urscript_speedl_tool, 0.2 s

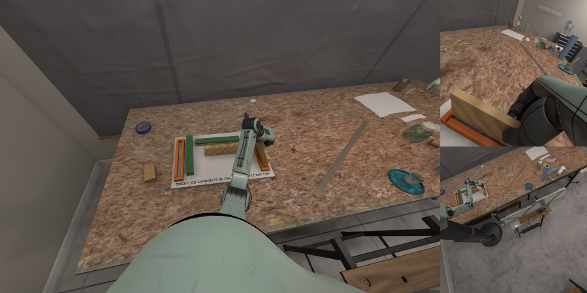R 254 689 623, -3 96 26, 99 -1 15, 13, tips 20 37 149, 27 69 151, 5 70 150, -16 68 146. Base. Head -8 50. Camera 1604, 0 77 64, 100 0 0

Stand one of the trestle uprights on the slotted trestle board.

speedl(in_tool([-0.019, -0.001, 0.056, 0.01, -0.02, -0.03]), a=5)
rq_move(254)
set_thumb([0.000, 0.000, 0.000])
set_index([0.000, 0.000, 0.000])
set_middle([0.000, 0.000, 0.000])
set_ring([0.000, 0.000, 0.000])
set_base([0.000, 0.000, 0.00])
set_head([0.00, 0.00])
